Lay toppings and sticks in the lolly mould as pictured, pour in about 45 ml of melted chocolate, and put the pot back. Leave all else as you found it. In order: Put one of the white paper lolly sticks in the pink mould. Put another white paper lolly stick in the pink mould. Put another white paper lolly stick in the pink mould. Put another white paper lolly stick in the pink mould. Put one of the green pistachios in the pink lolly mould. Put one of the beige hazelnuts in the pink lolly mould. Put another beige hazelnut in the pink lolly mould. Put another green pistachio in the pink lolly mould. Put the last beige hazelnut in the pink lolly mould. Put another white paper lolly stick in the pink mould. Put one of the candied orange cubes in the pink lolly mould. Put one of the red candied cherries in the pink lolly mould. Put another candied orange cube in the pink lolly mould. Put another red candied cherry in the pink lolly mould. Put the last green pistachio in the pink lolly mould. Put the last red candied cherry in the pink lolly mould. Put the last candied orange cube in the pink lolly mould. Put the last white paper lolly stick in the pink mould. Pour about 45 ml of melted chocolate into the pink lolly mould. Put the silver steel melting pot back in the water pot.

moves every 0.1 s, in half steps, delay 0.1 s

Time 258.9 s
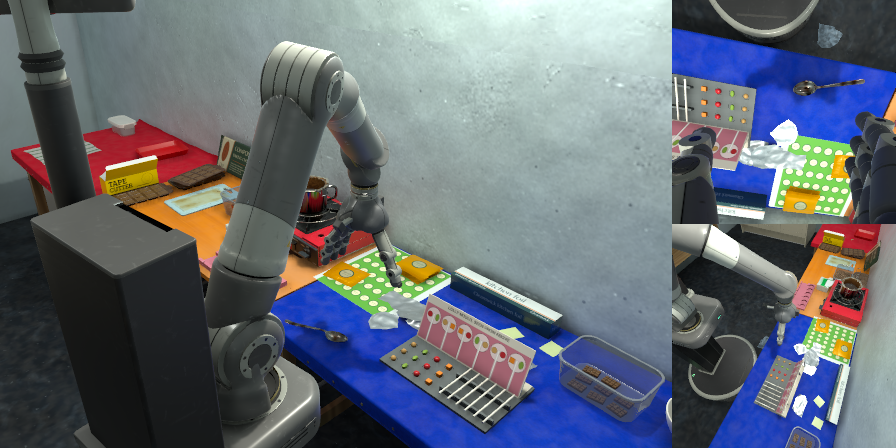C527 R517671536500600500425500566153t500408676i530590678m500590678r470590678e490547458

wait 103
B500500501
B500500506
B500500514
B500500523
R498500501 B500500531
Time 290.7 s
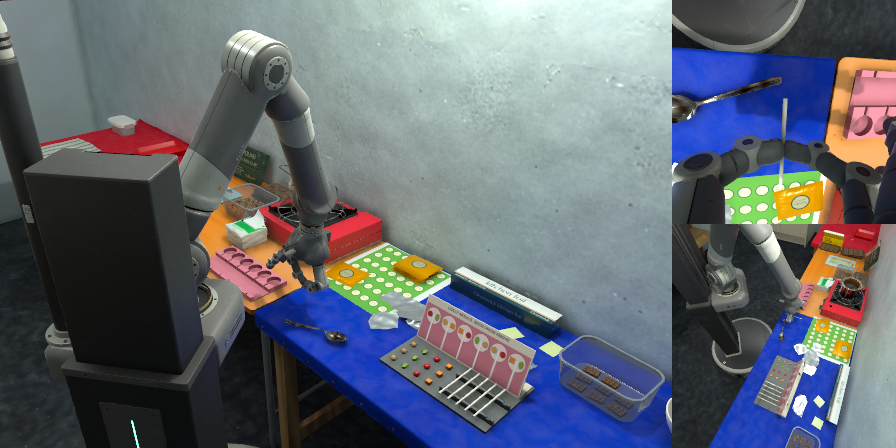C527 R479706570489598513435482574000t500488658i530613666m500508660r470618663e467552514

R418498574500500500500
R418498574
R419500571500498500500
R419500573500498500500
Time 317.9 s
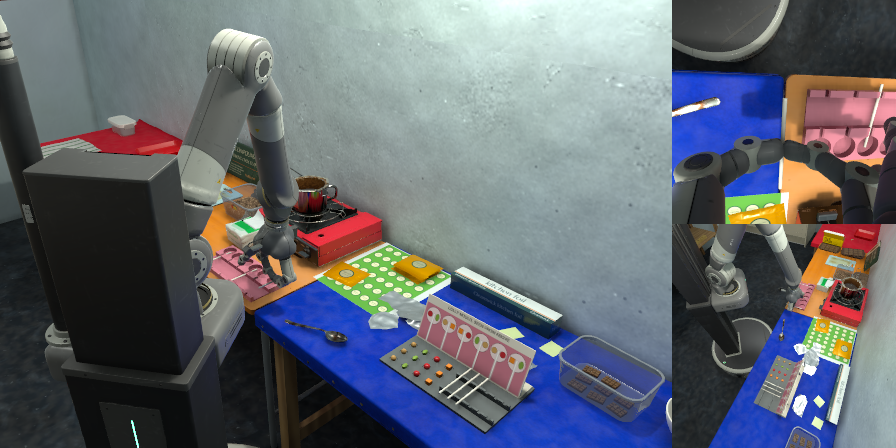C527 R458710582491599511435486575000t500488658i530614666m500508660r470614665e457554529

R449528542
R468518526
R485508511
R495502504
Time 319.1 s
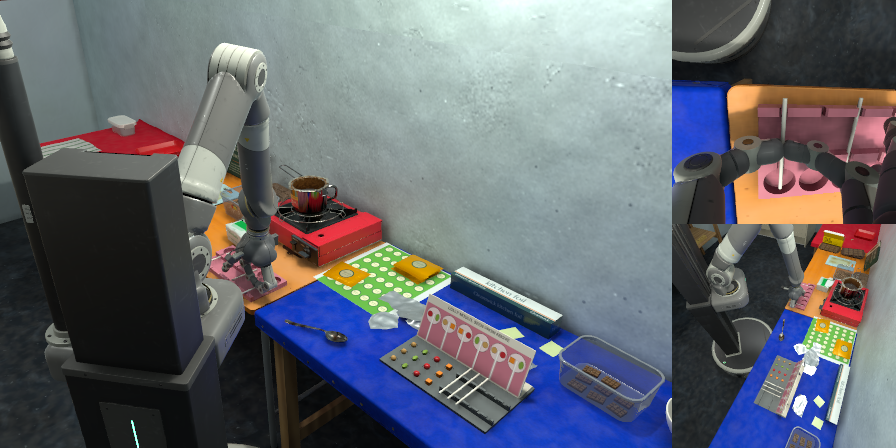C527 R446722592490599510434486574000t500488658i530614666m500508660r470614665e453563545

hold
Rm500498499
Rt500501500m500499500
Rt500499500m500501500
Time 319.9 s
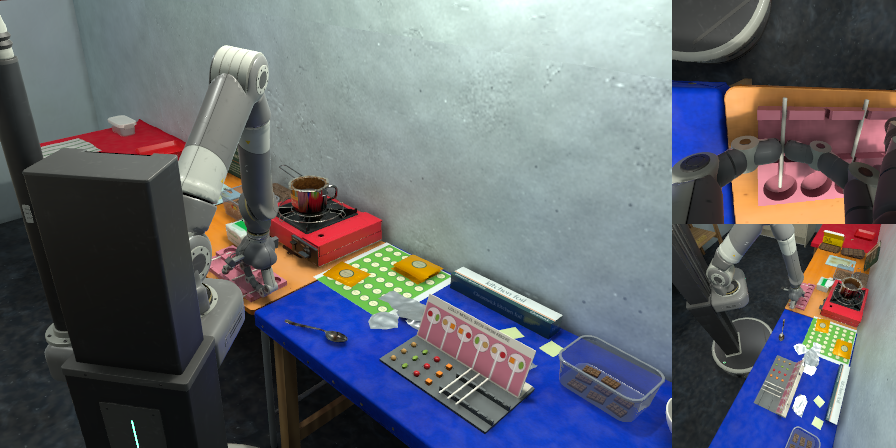C527 R446724592490599511434486574005t500484658i530616664m500512660r470617664e454564547

Ri500505496r500505496
Ri500508493r500503497
Rr500505496
Rr500505496
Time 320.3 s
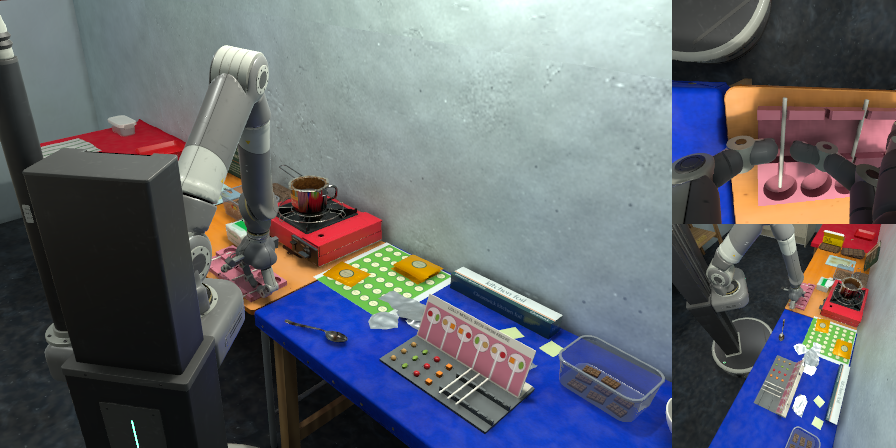C527 R446724592490599511434486574012t500481658i530622660m500517660r470618663e454564547

Rr500505496
Rr500504496
hold
Rr500503498
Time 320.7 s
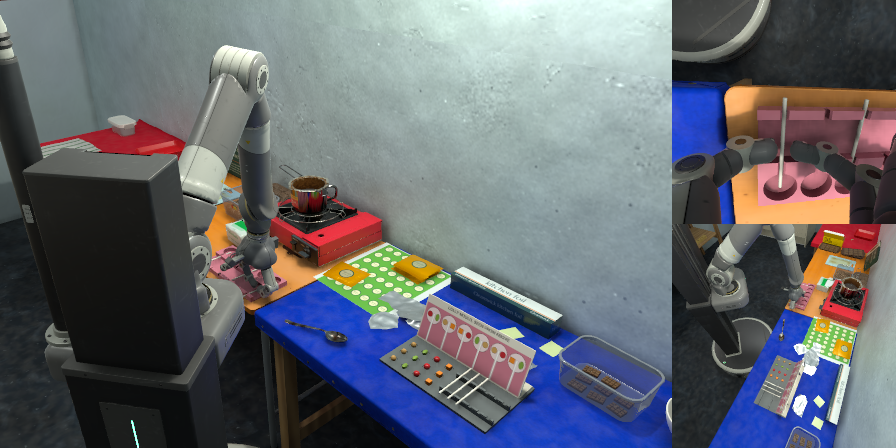C527 R446724592490599511434486574013t500481658i530624658m500517660r470622659e454564547

R502498499r500503497
R504482498
R508466494t500503499i500501499m500498500
R528454476t500502499i500499500m500498499r500499501
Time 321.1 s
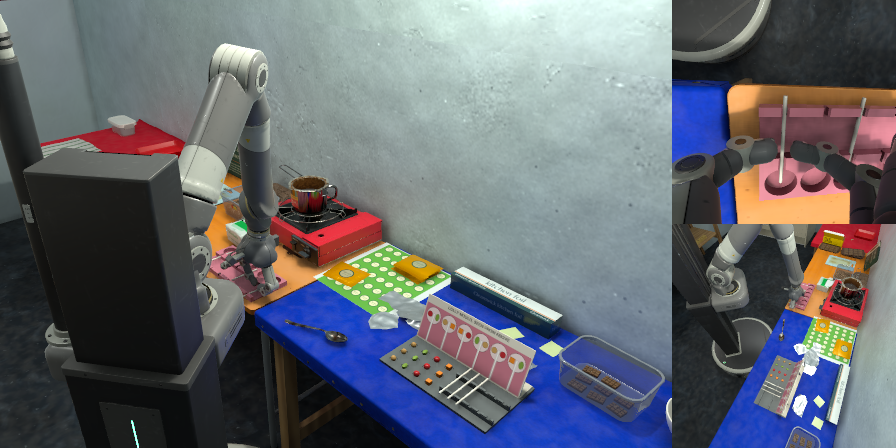C527 R446721592490599511434486574013t500481658i530624658m500517660r470624657e454563546

R549452459t500502499i500501499m500498500r500501500
R565452445i500501499m500498499r500499501
R574454441t500501500i500504496m500499500r500501499
R577464437501500502500i500502498m500499500r500499501
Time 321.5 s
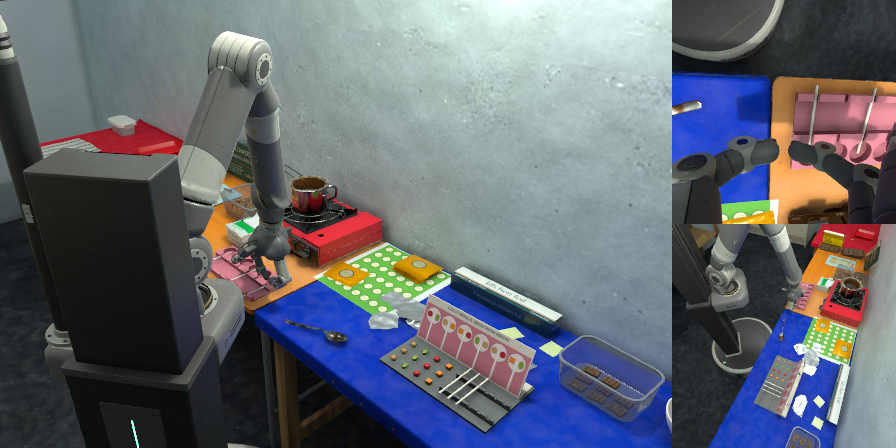C527 R458711582491599511434486574008t500483657i530621660m500514659r470623658e457555532

R579476434i500500499m500499500r500499501
R583486432501500502500i500504496r500502498
R583492432i500505496m500500501r500503497
R582498430501502502500i500509492r500503497
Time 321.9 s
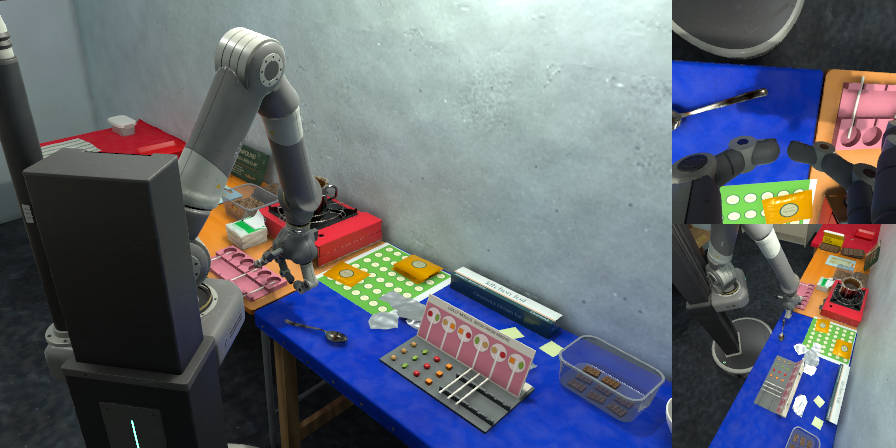C527 R476706567490599512434484573007t500483658i530618663m500513659r470622660e464551515

R583500432501502502500i500505496r500504496
R583500432501500502500i500504496
R583500432i500501499
R583500432500500500500i500501499
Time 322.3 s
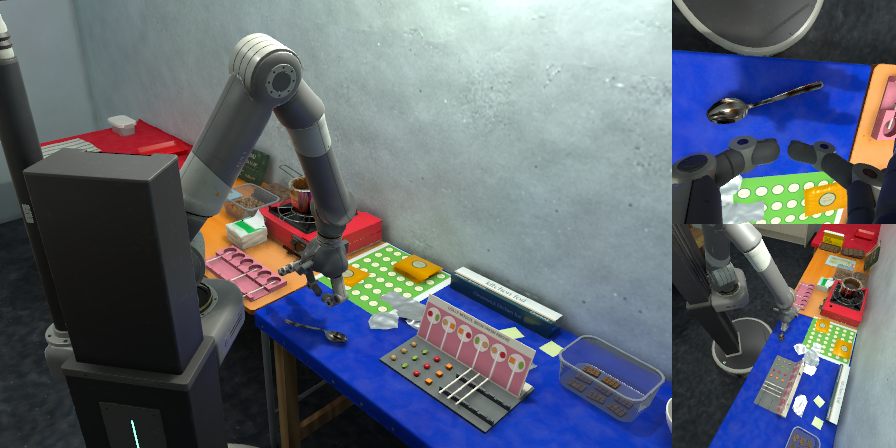C527 R495705552488598514434482573008t500483658i530624658m500514660r470622659e472552503

R583500432r500504496e526512461
R585500431501502502500e527514463
R583500432
R582500430
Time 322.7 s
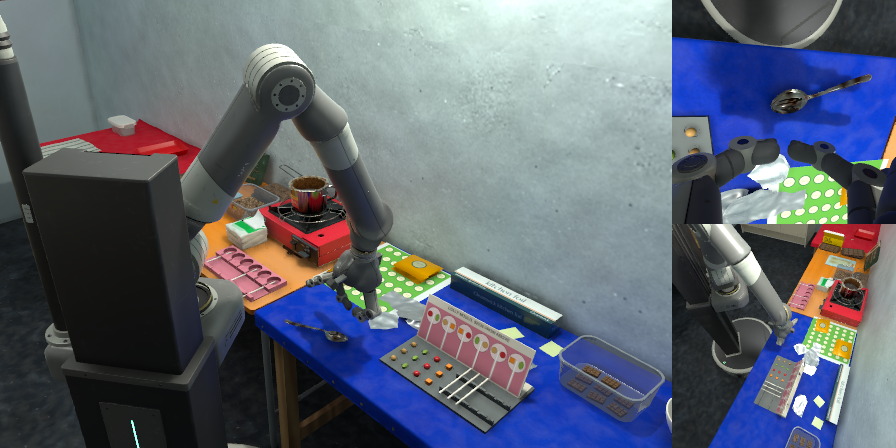C527 R513705537487598515435480573008t500483658i530625657m500514660r470622659e478555493

R583500432500500500500
R583500432501500502500
R583502432
R583502432503500501500
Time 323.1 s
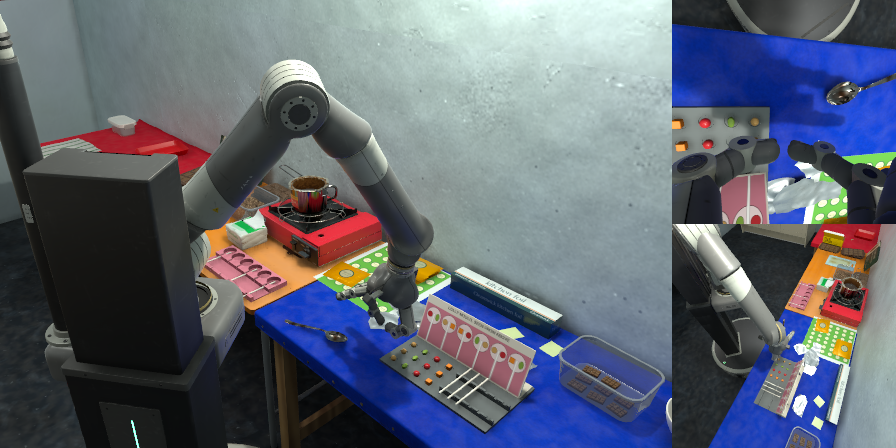C527 R529705524486598515435479573008t500483658i530625657m500514660r470622659e485560484

R583502432
R582506430
R581512433500502500500
R581518433
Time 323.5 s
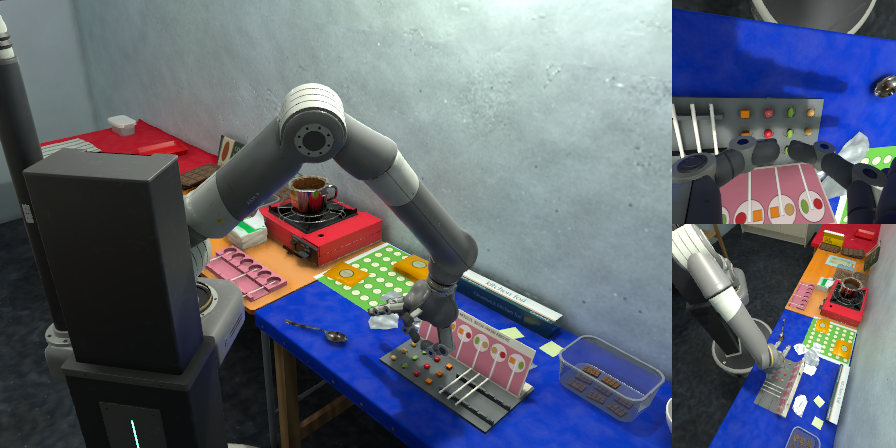C527 R550706506485597517435477573008t500483658i530625657m500514660r470622659e493568476

R580526436500500500500
R575532438502500499500
R568534444
R551528458
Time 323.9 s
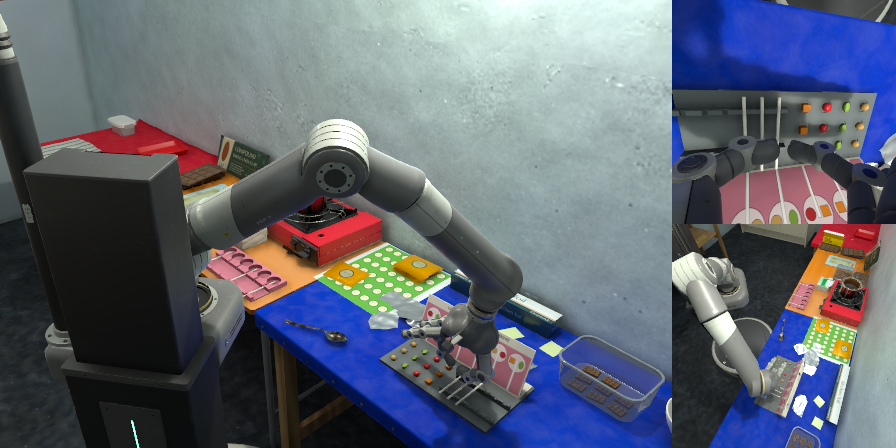C527 R567712492484597518436476573008t500483658i530625657m500514660r470622659e502580470

R532520474
R516510486
hold
R501500502500500500500
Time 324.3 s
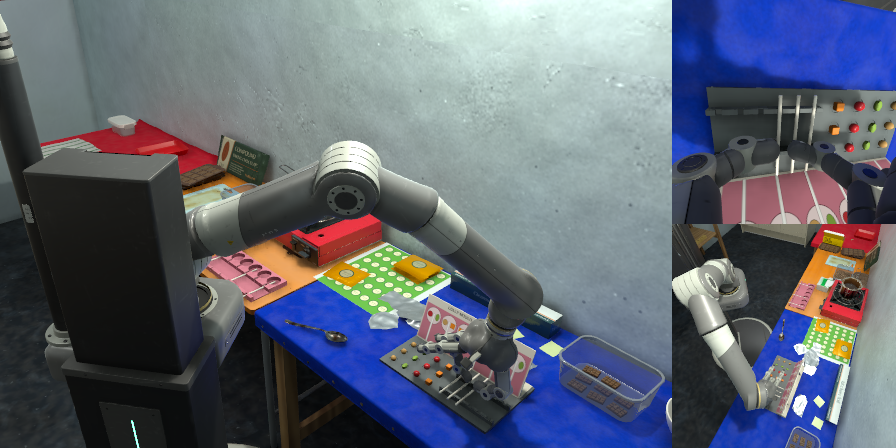C527 R574716487484597518436476573008t500483658i530625657m500514660r470622659e507589467

hold
hold
R500512500
R497524499
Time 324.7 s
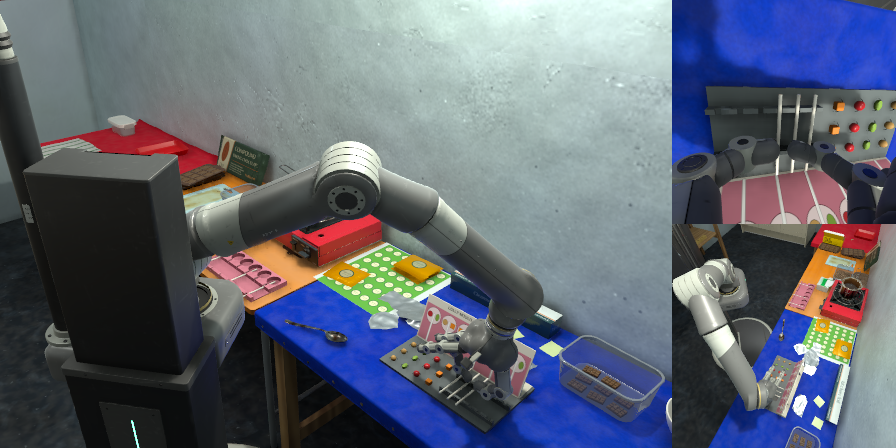C527 R574716487484597518436476573008t500483658i530625657m500514660r470622659e507589467

R497528499500502500500
R500522500
R500512500
R500504500
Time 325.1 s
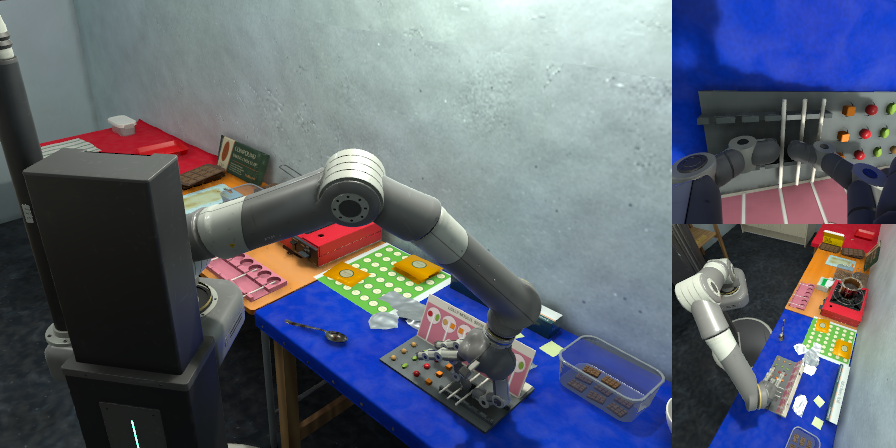C527 R574722487484597518436476573008t500483658i530625657m500514660r470622659e509592467

hold
Rt500504500m500496500r500503497
Rt500505500m500495500
Rm500495500
Rt500504500m500495500
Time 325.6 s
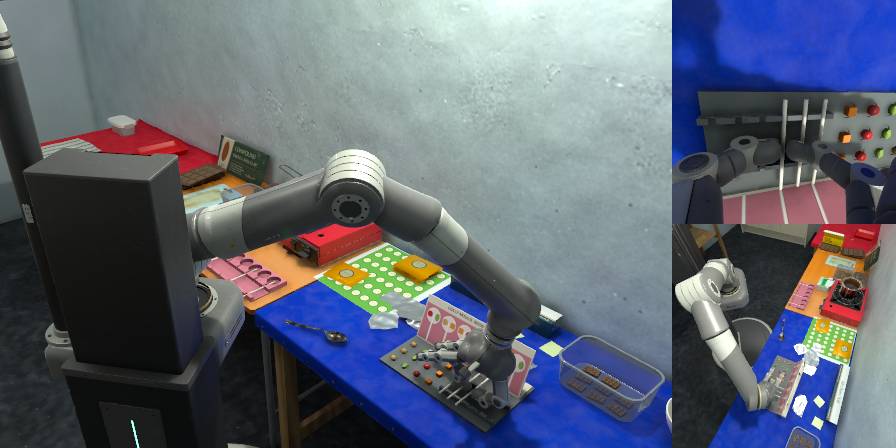C527 R574722487484597518436476573002t500486658i530625657m500511660r470621660e509592467

Rt500504500
Rt500501499i500499501m500497498r500503498
R500498500i500495504r500500499
R500492500t500501499i500494505m500496498r500498501
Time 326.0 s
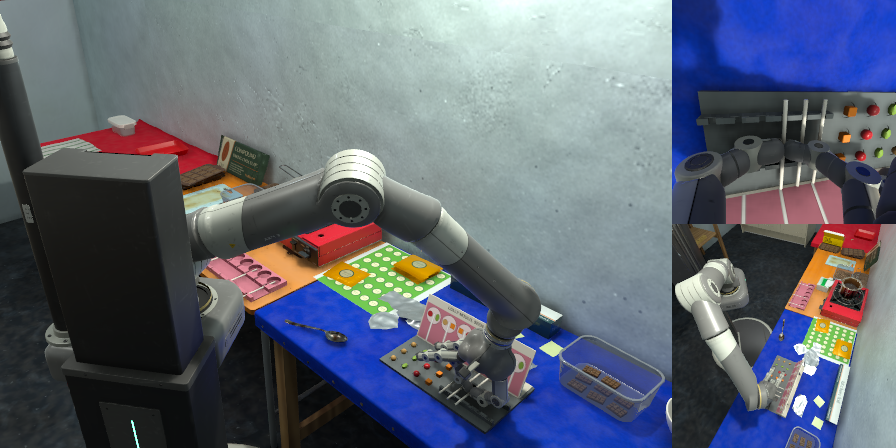C527 R574722487484597518436476573000t500488658i530625657m500509661r470622660e509592467

R500484500i500494505r500495504
R500476500i500494505r500495504
R500470500i500495504r500495504
R498472501r500495503
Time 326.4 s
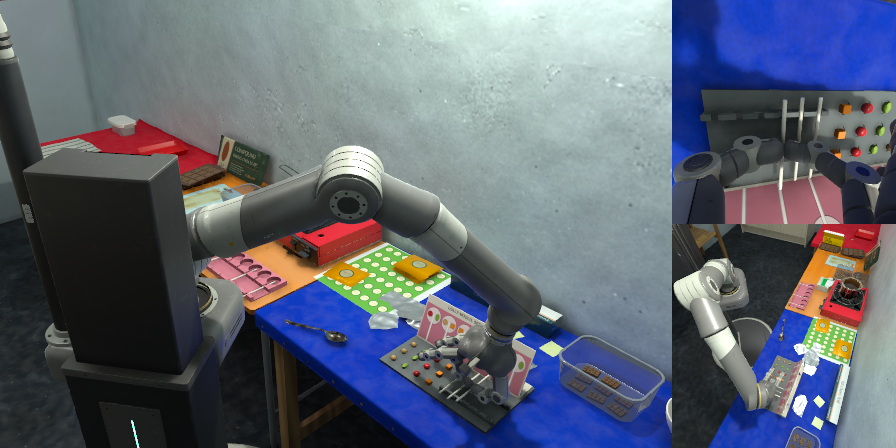C527 R574719487484597518436476573000t500488658i530618663m500508661r470618662e508590467

R498478501
R500488500
Ri500499501r500500501
hold
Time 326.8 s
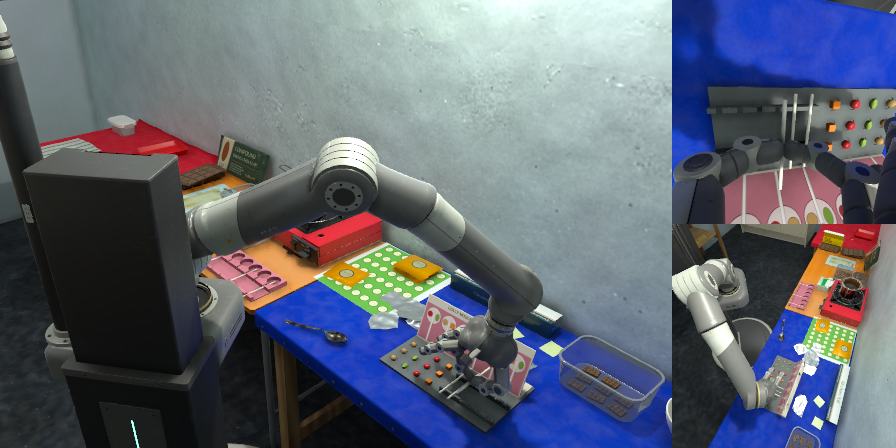C527 R573714487484597518436476573000t500488658i530615665m500508661r470613666e506587467

hold
R486492513i500501499
R469484528i500502498r500500499
R450476544497500499500r500501499
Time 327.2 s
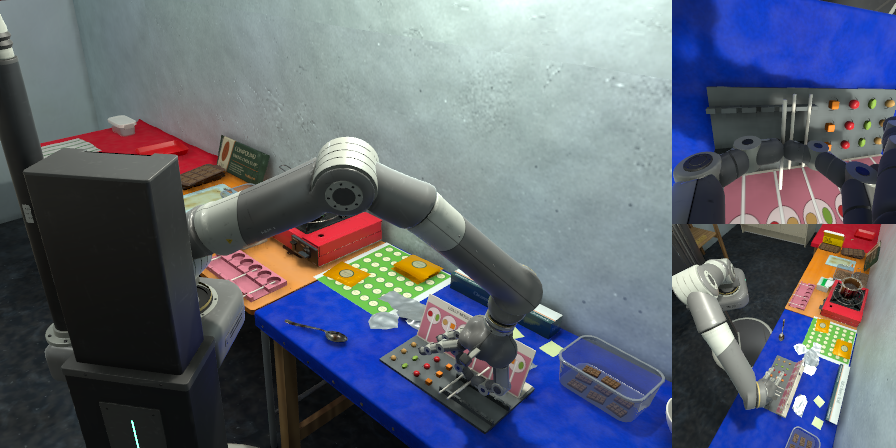C527 R572714488484597519436475573000t500488658i530614666m500508661r470613666e505586467

R434472557i500499500r500500499
R425472566i500498501
R420476571r500499501
R419484571500500500500i500499501
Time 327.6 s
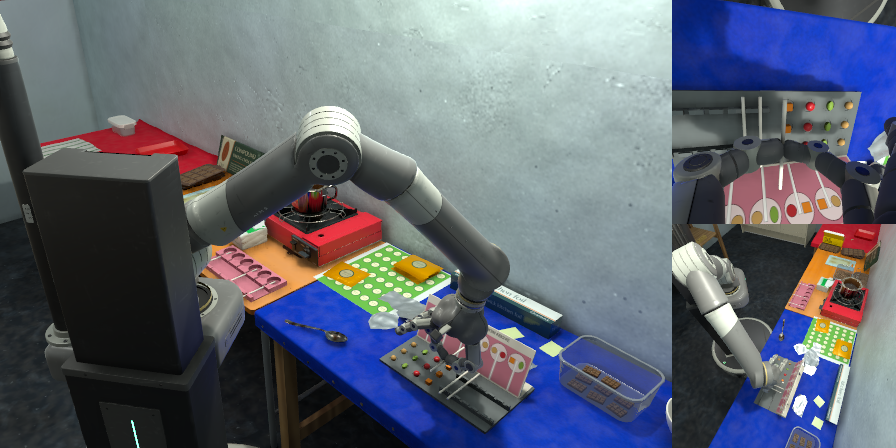C527 R559708500485597517436477573000t500488658i530614665m500508661r470613666e498574473

R419490571499498498500
R419494571t500502499
R419498571498500501500
R419500571
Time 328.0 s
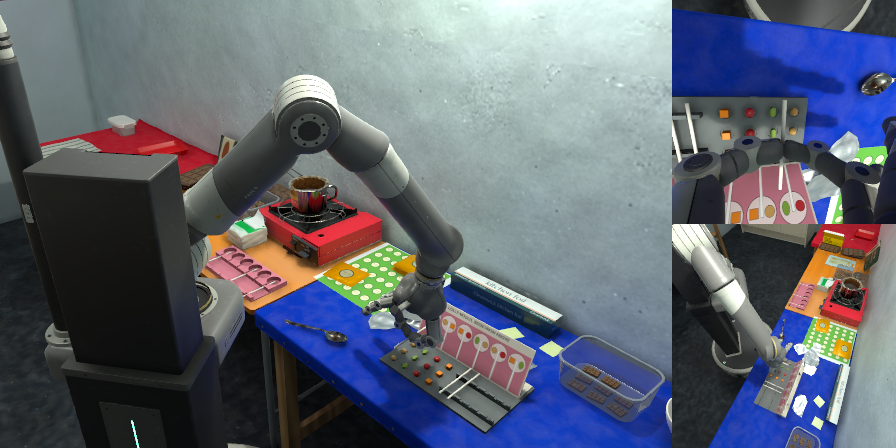C527 R541706516486598517435479573000t500488658i530613666m500508661r470613666e490564480

R419500571500500500500
R417498572
R419498571500498500500
R419500571497498499500
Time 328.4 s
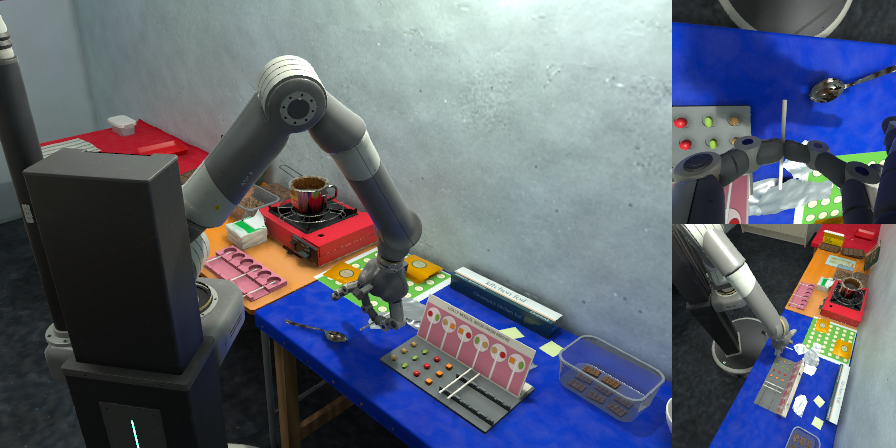C527 R522706532487598516436479574000t500488658i530613666m500508661r470613667e483558489

R419500571
R419500571
R419500571500500500500
R419500571
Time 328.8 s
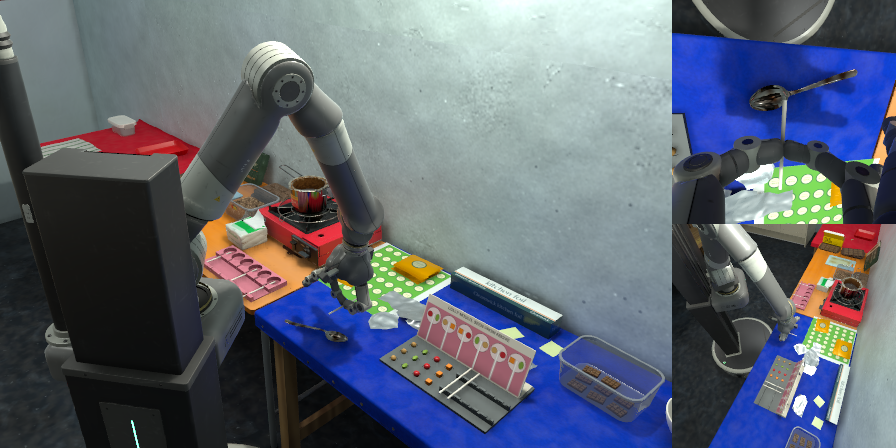C527 R504706548487598514435481574000t500488658i530613666m500508661r470613667e477555499

R419500571500500500500
R419500571
R417500572500500500500
R419500571499500498500
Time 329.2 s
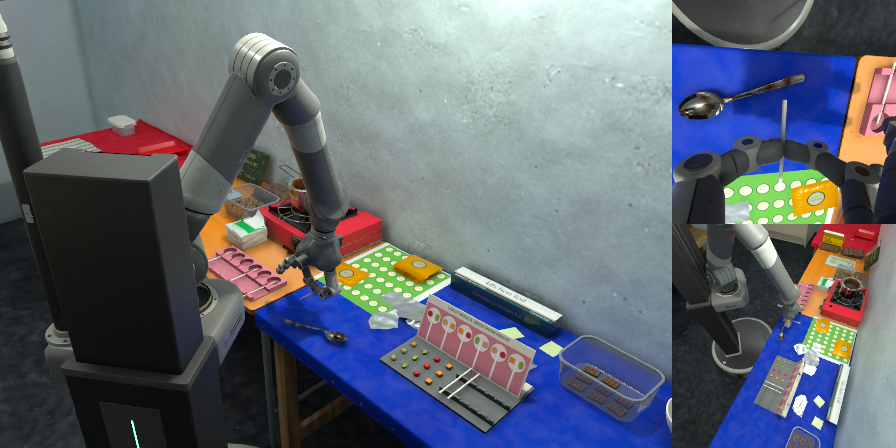C527 R486706564488598514435482574000t500488658i530613666m500508661r470613667e470553510

R419500571
R419498571500498500500
R419498571
R419500571500500500500
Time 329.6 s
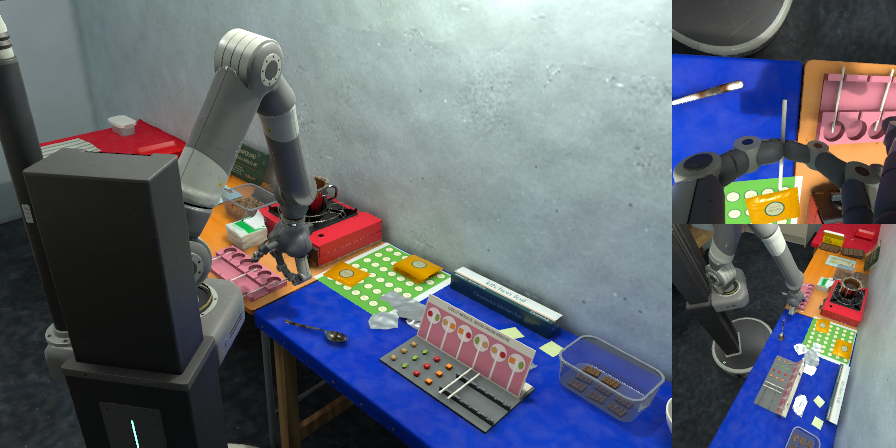C527 R468706580489599513435483574000t500488658i530613666m500508661r470613667e462553522

R419502571
R419500571499498498500
R419500571
R419506571500500500500
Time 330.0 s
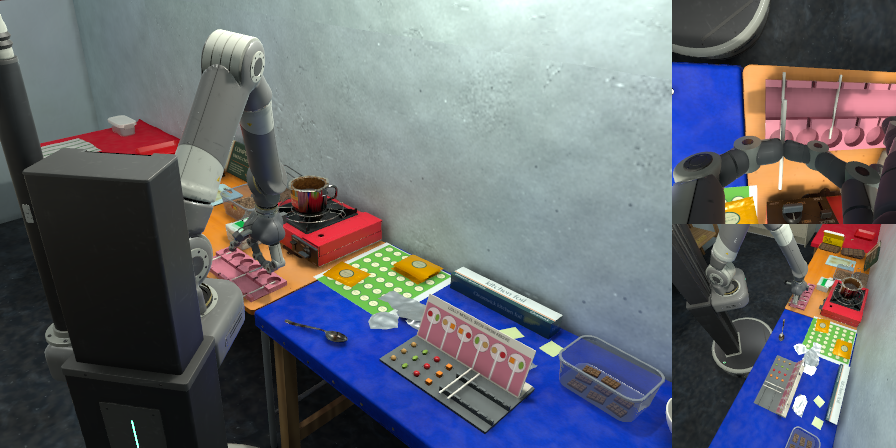C527 R450706596490599511434485574000t500488658i530613666m500508661r470613667e452555534

R420512571500500500500
R420520571
R421526568
R426532564499500498500
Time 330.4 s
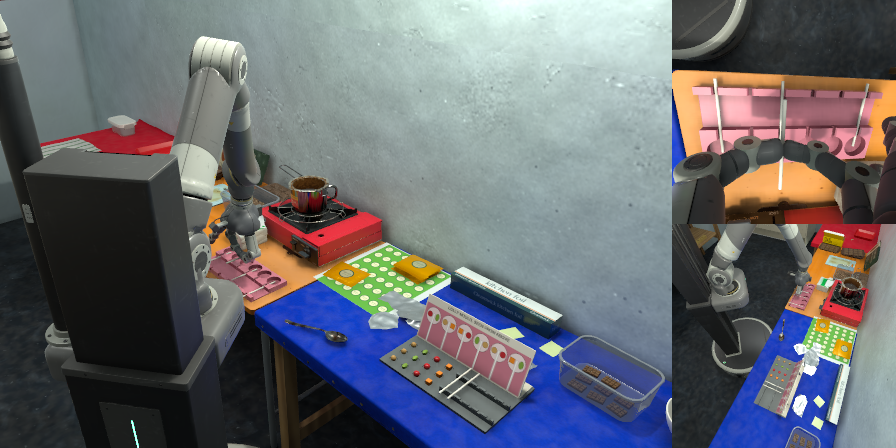C527 R432709612490599510434486574000t500488658i530613666m500508661r470613667e443560547

R434534557
R449528546
R469520528
R486510513
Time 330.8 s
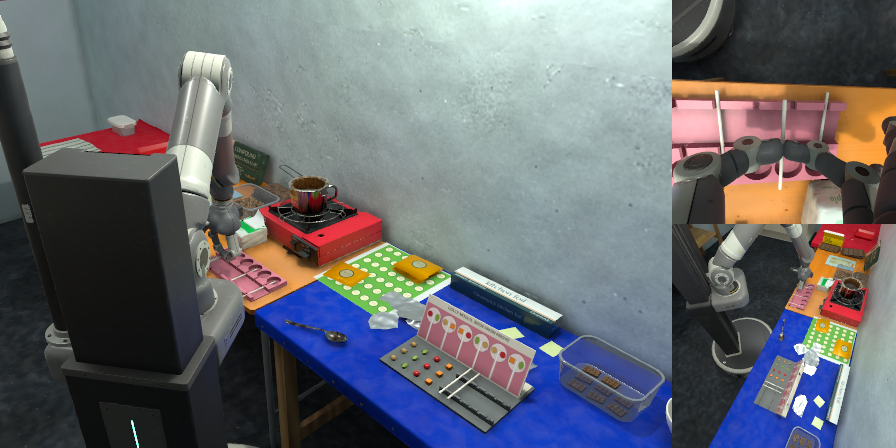C527 R417716625491599509434487574000t500488658i530613666m500508661r470613667e433569558

hold
hold
hold
R500510500
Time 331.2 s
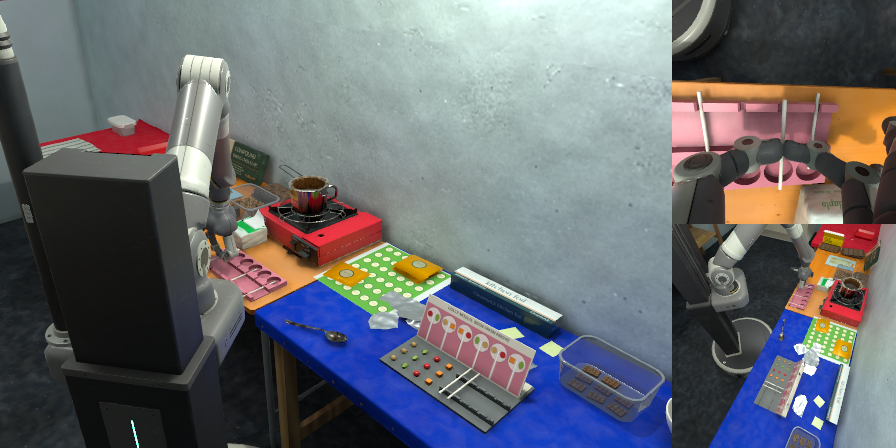C527 R415717626491599510434487574000t500488658i530613666m500508661r470613667e432570560

R500522500
R501524502
R501520502
R500520500
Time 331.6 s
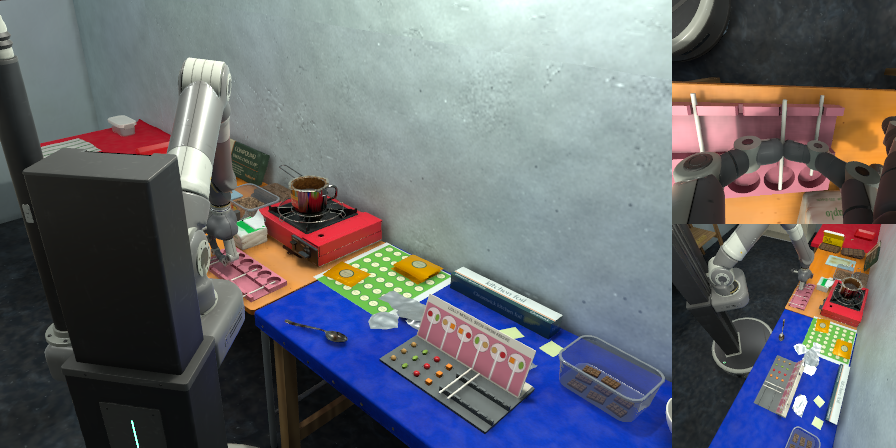C527 R415721627491599510434487574000t500488658i530613666m500508661r470613667e432573562

R500518500
hold
Rm500498499
Rt500501500m500499500
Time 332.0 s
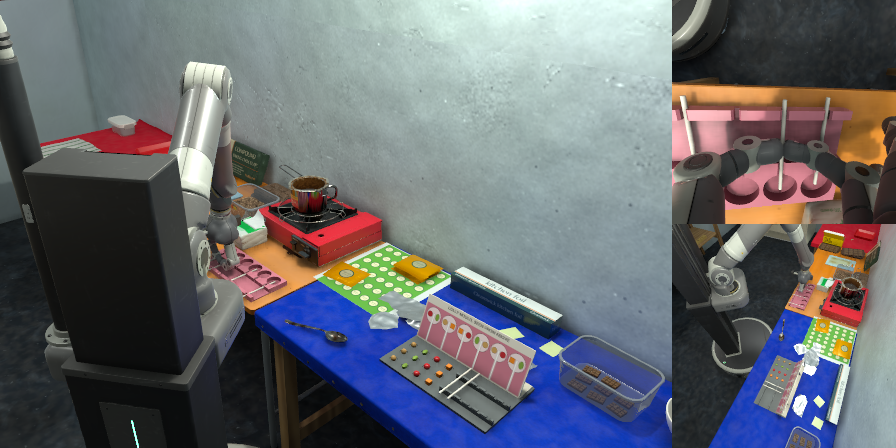C527 R415724627491599510434487574000t500488658i530613666m500508661r470613667e432575563

Rt500499500m500501500
Rt500497500i500501499m500505500r500501499
Rt500492500i500506495m500509499r500507495
Rt500494500i500509493r500509493
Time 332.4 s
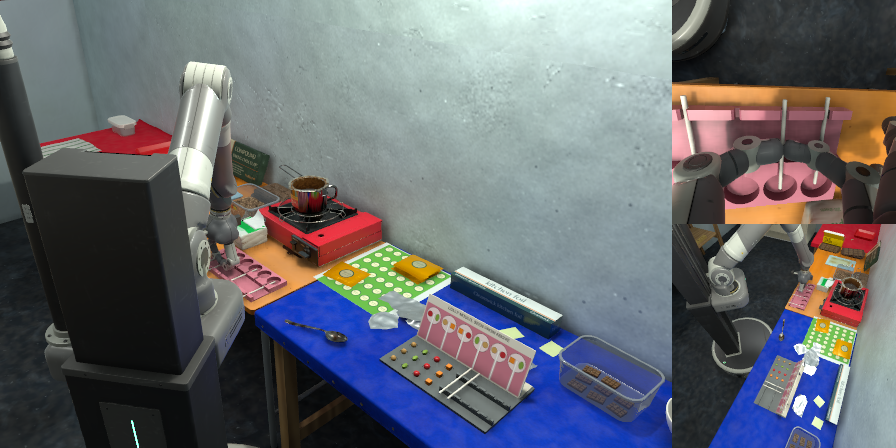C527 R415724627491599510434486574000t500487658i530613666m500509661r470613667e432575563

Ri500509493m500505500r500509493
Ri500506495r500506495
Ri500504497
hold
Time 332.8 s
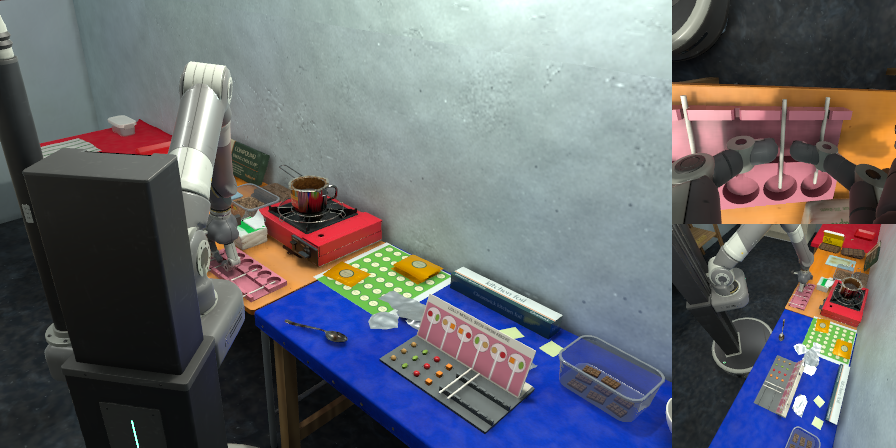C527 R415724627491599510434486574012t500481658i530622659m500516660r470623658e432575563

hold
R504484498
R508466494t500496500m500504500
R527454478500498500500m500505500
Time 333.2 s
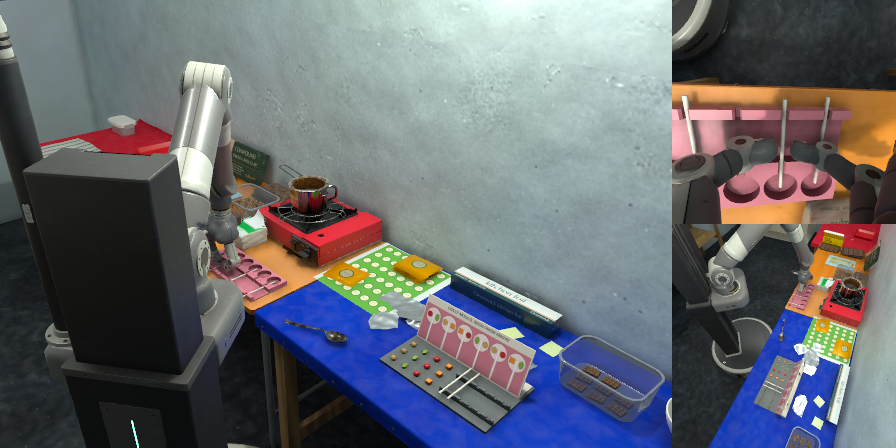C527 R416723626491599510434487574013t500481658i530625657m500517660r470624657e433574563

R550452461500496500500t500496500
R567452451500494500500r500500499
R574454445497494499500
R578464441497494499500r500501499
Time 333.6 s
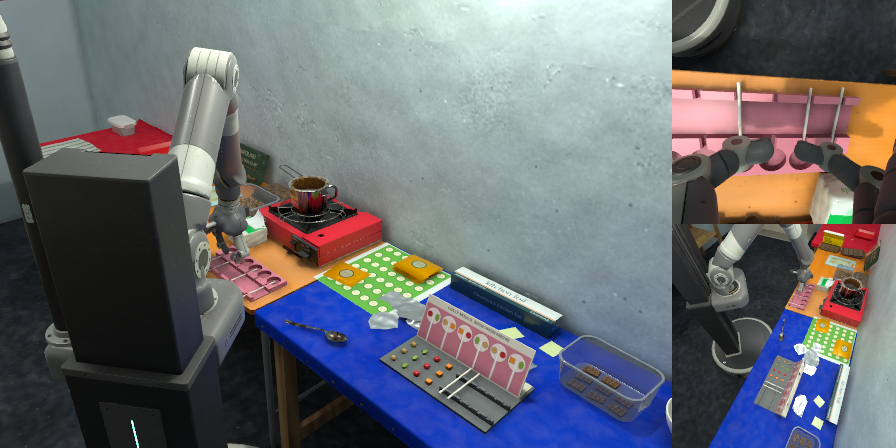C527 R425712619491599511432486572021t500477658i530625657m500521660r470624658e439565553

R582474439497494499500r500503497
R584484439497492499500r500503497
R584492439497488499500r500505496
R586498438496488497500r500503497
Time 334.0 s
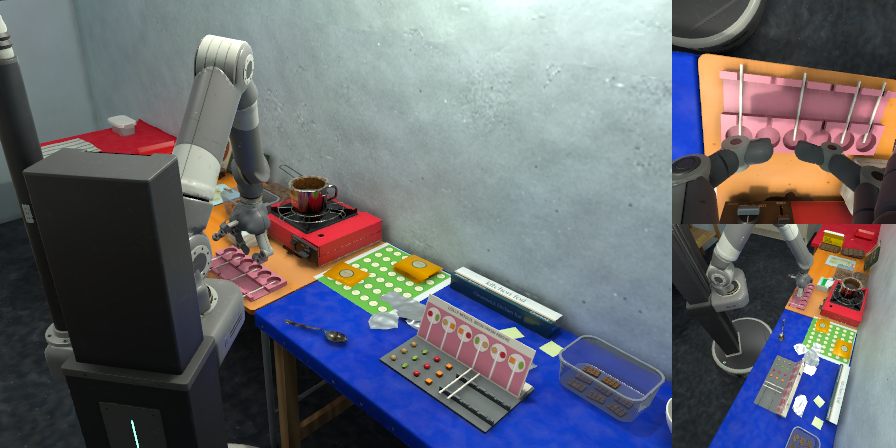C527 R443706606491599509428487568022t500477658i530625657m500521660r470621661e448558541

R586500438498490496500
R583500437499492498500r500504496
R585500436497492499500
R586500438496490497500r500505496
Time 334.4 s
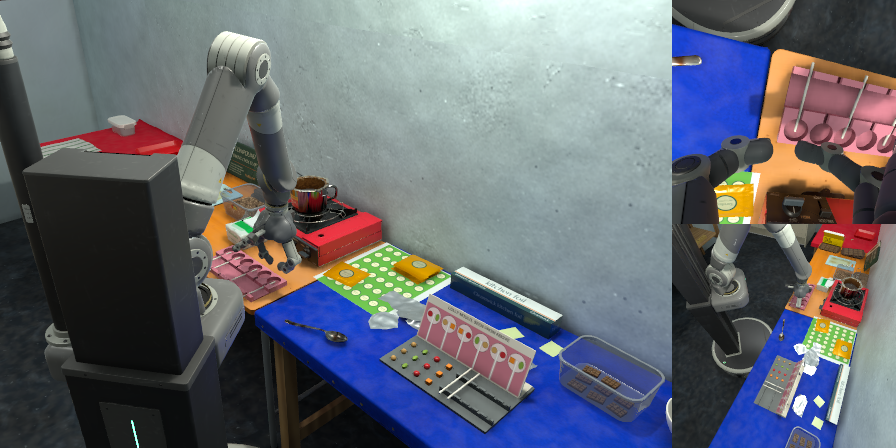C527 R462706591492599508422489562022t500476658i530625657m500521660r470620661e458555531

R584500439498490496500r500505496
R583500437499492498500
R585500436497492499500r500501499
R585500436496490497500r500501499
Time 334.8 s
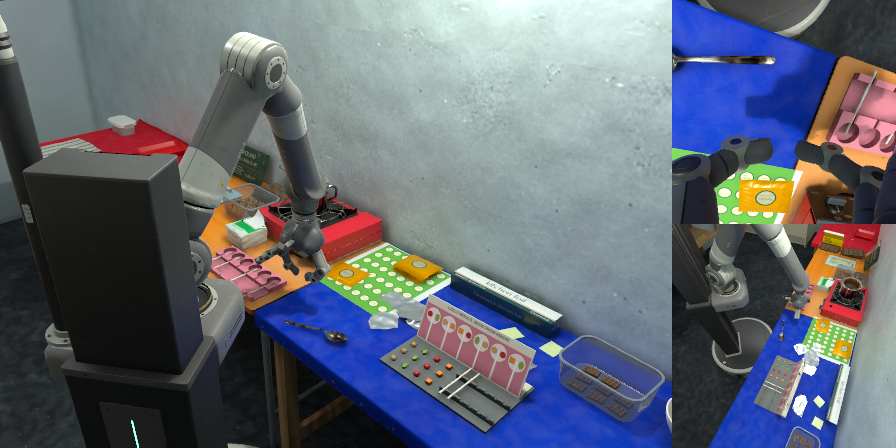C527 R481706577493600507418490556022t500476658i530625657m500521660r470624658e466554522

R584500439498490496500
R583500437499490498500
R585500436496490497500
R586500438496492497500
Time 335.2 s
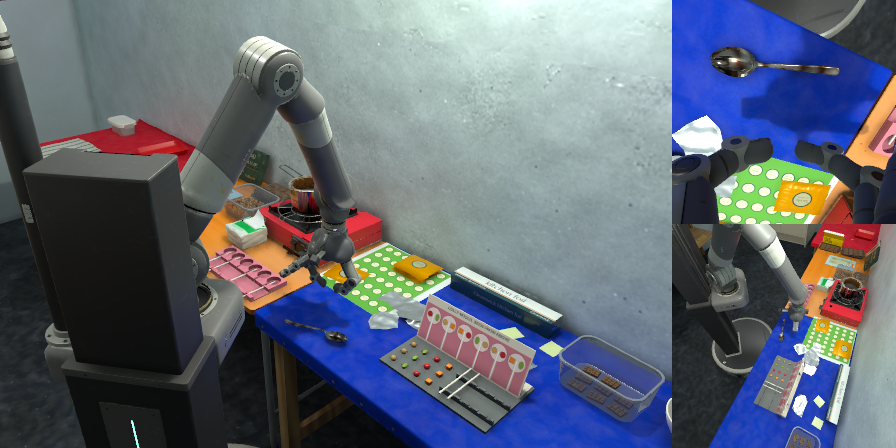C527 R500706563493600505413492549022t500476658i530625657m500521660r470623658e473555513

R584500439498492496500
R583500437499490498500
R584502439499490498500
R584510439498490496500
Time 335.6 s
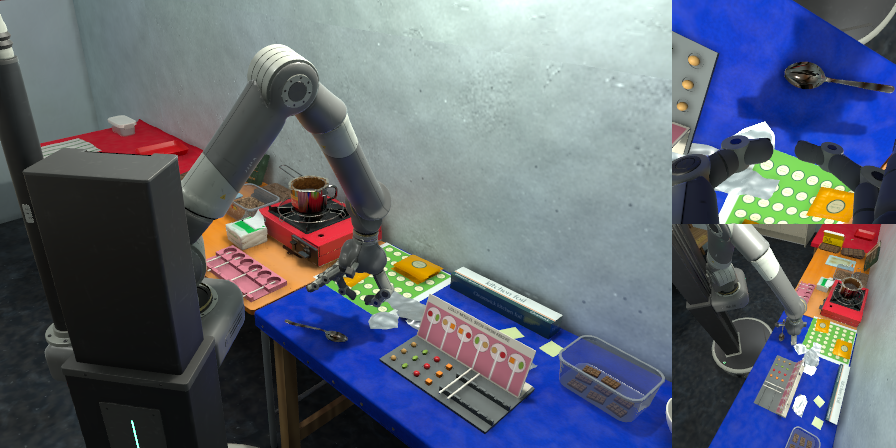C527 R519706549495600503410494543022t500476658i530625657m500521660r470623658e480558504

R584516439498490496500
R581524438497492499500
R579530438499494498500e542536482
R574536445498496496500e542538485
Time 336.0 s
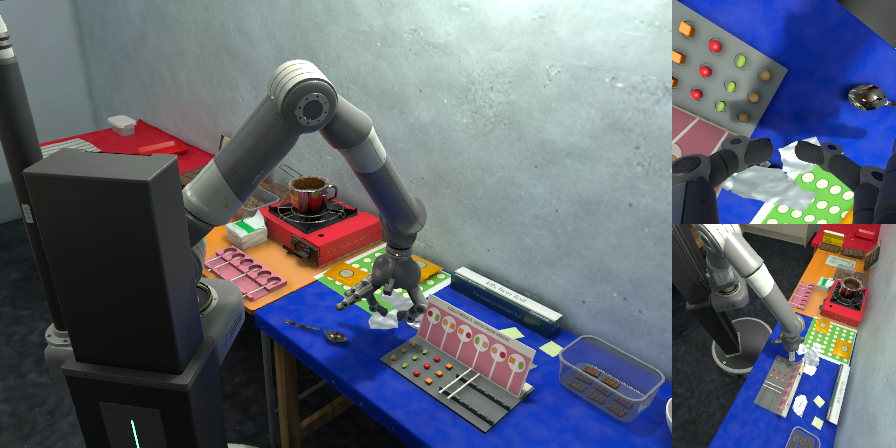C527 R537709535495600502407495536022t500476658i530625657m500521660r470623658e489564497

R566538451498496496500e541540483
R550534461
R533522476499498498500
R515510491
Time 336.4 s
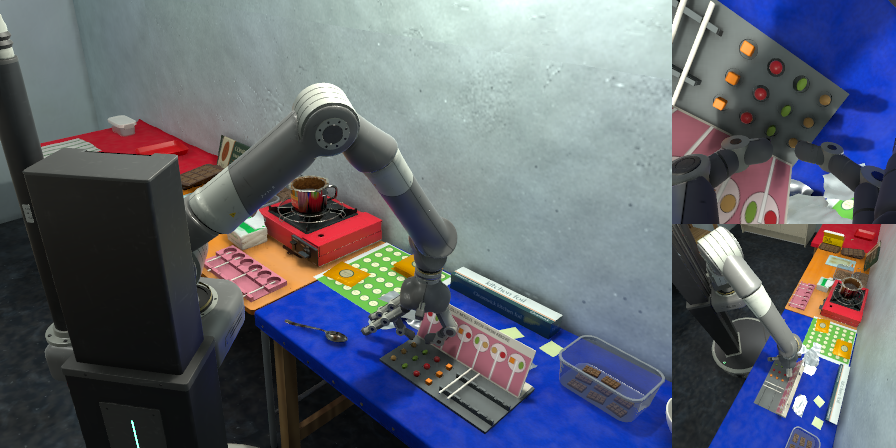C527 R552717524496600501406496533022t500476658i530625657m500521660r470623658e498572494

R504502498
hold
hold
R501514502
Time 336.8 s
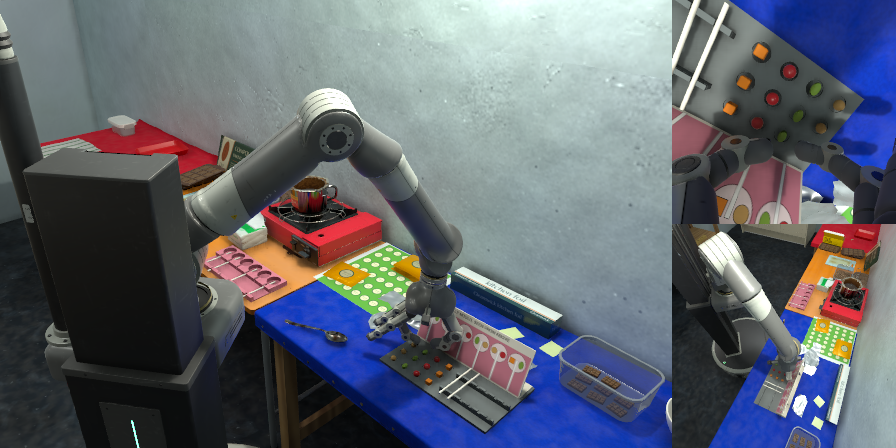C527 R554718523496600501405496532022t500476658i530625657m500521660r470623658e499574493

R501528502
R501530502
R501524502
R501512502
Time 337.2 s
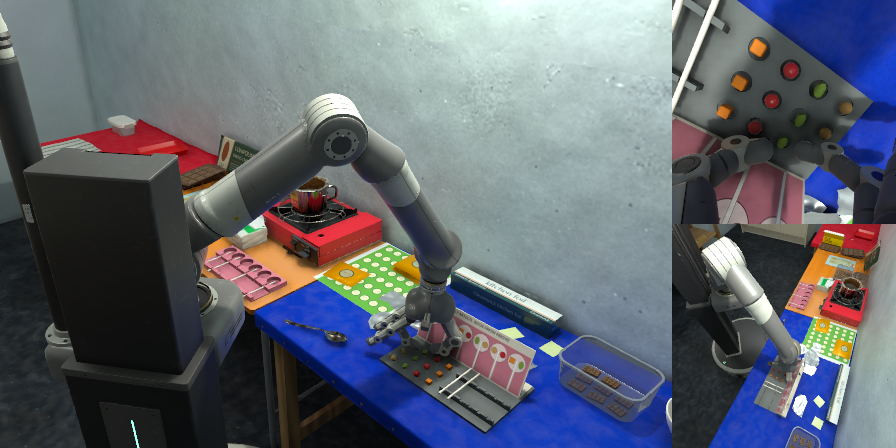C527 R554723523496600501405496532022t500476658i530625657m500521660r470623658e501577494

hold
R501500502502498499500
Rt500505500m500495500
hold
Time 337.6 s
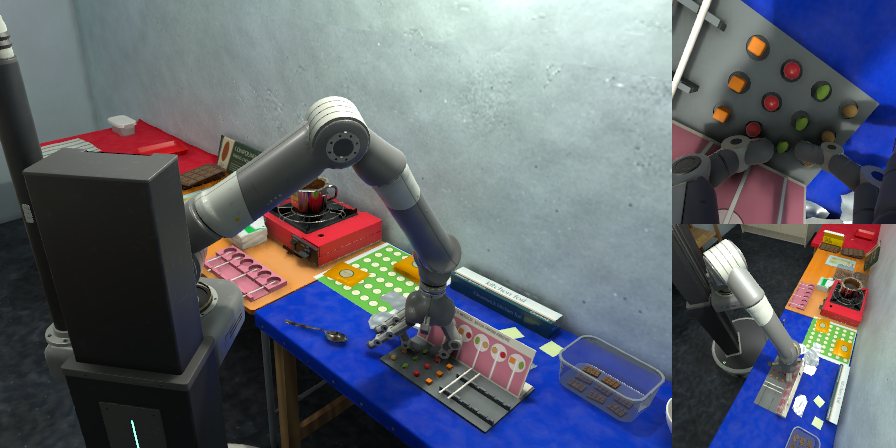C527 R554725523497600501405497532022t500477658i530625657m500521660r470623658e502578494

Rm500495500
Rt500504500m500495500
Rm500495500
Rt500503500m500495500
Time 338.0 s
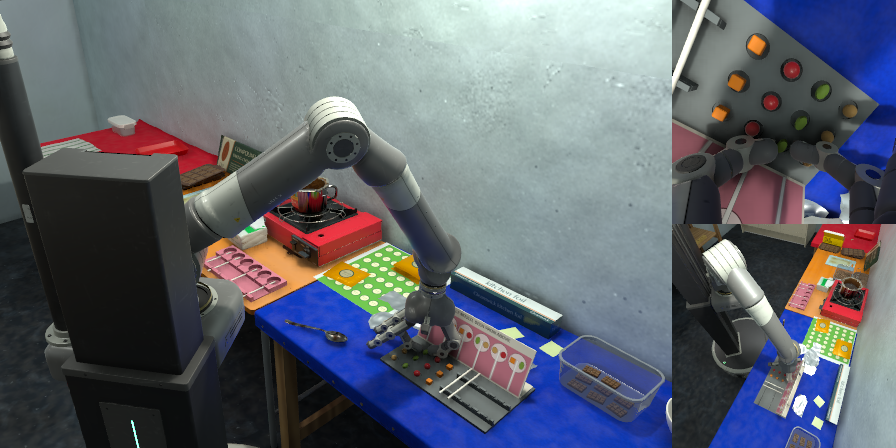C527 R554725523497600502405497532011t500482658i530625657m500516660r470623658e502578494

Rt500504500m500495500
Rt500504500m500495500
Rt500500499m500499499
Rt500500499i500498502m500497498r500499500
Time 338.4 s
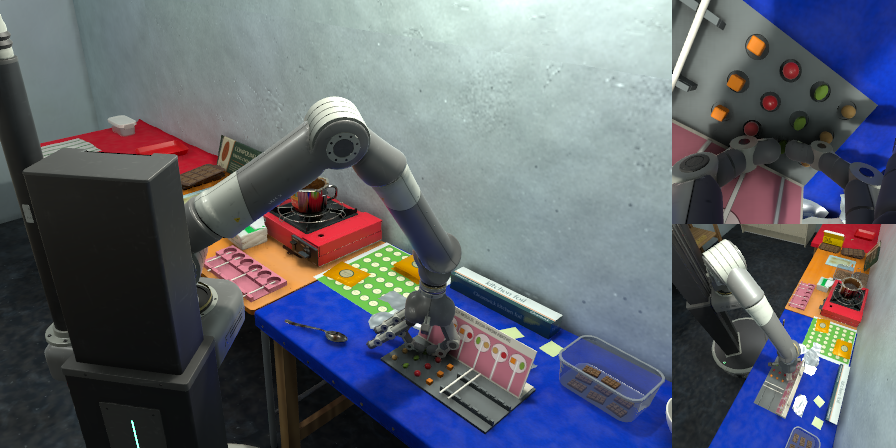C527 R554725523497600501405497532004t500485659i530625657m500511661r470623658e502578494

Ri500496503r500498502
Rt500502499i500495504m500496498r500497502
R500496500i500496503m500497499r500499501
R500490500i500494505
